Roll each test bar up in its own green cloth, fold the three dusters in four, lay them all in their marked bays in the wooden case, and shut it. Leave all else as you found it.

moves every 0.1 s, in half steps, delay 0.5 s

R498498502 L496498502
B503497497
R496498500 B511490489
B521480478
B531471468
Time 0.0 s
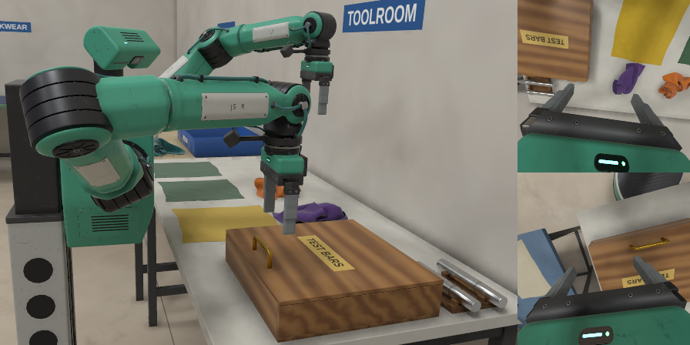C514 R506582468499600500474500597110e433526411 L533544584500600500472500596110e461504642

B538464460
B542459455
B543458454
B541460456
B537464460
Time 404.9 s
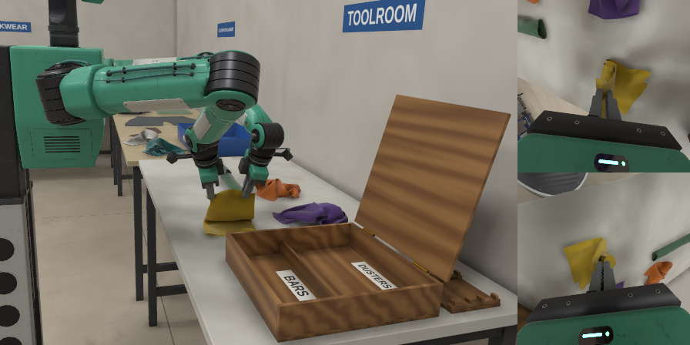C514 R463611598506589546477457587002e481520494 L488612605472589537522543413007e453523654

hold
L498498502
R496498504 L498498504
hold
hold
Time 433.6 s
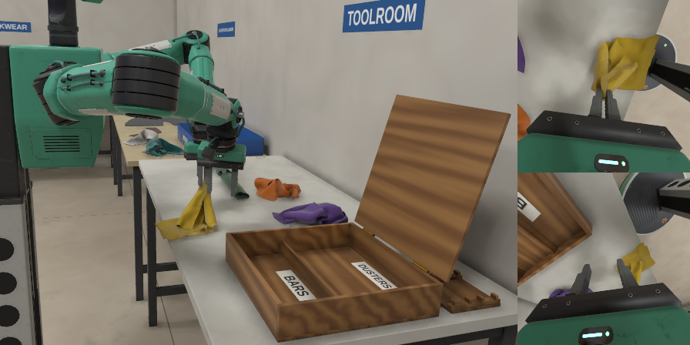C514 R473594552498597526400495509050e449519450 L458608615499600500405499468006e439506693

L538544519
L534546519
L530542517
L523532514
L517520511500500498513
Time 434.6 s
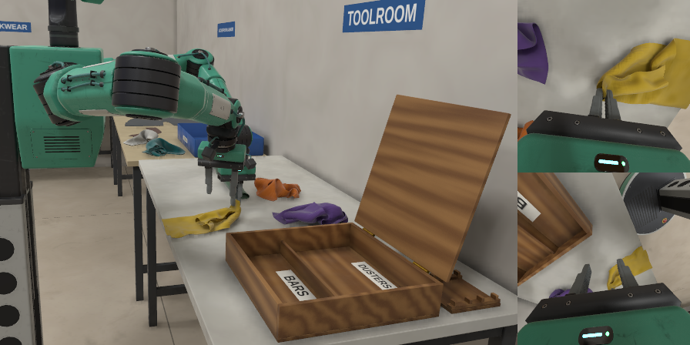C514 R473594552498597526400495509050e449520450 L481627626499600500405499468006e441521694

L500496502
L498484498
L493468495e498476498
L489446491
L487428487
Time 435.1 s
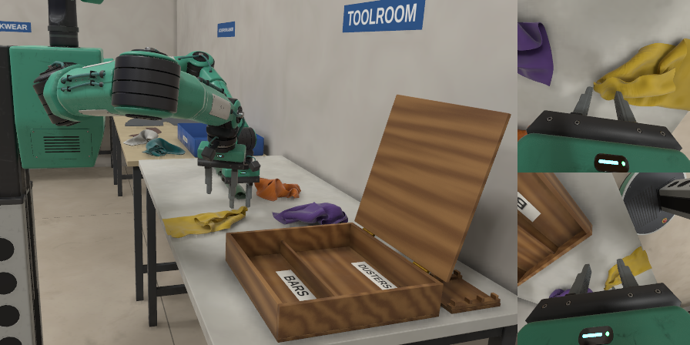C514 R473594552498597526400495509050e449520450 L484628627499600500405499468045e442523694

L485420485
L485420485
L487432487
L491448491
L493470495
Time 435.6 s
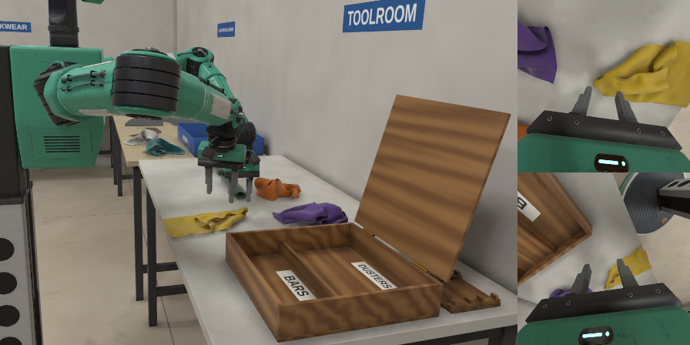C514 R473594552498597526400495509050e449519450 L484621626500600500405500468045e441518694

hold
hold
hold
L479508494500500500490
L460516483500500500481e505498490
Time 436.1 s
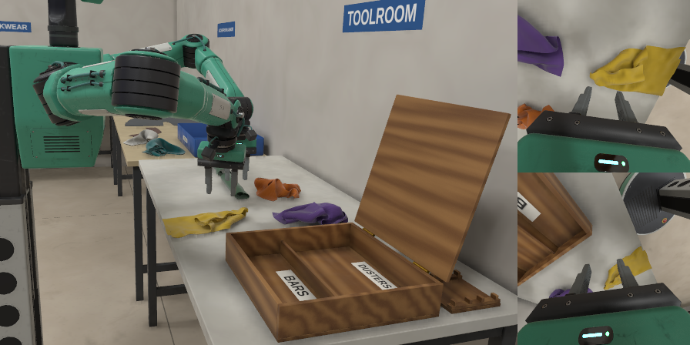C514 R473594552498597526400495509050e449519450 L481603622500600500405500468045e438507695

L446524475
L439526469500500498492
L433530468
L431532468500500500491
L433536468
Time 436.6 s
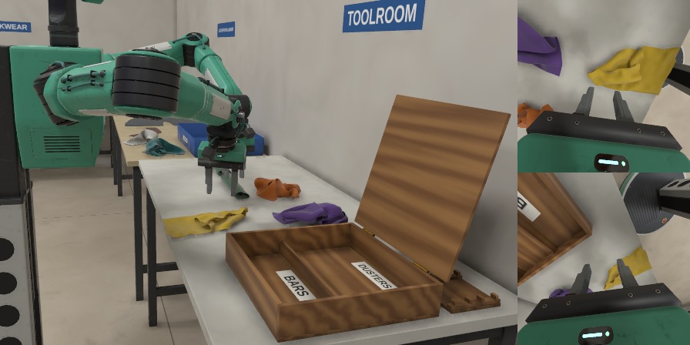C514 R473594552498597526400495509050e449519450 L478603621499600500405499468028e438507695

L437536469500500500491
L445536473e517516470
L454538478e517520470
L462544483e516528478
L469550489e516536476
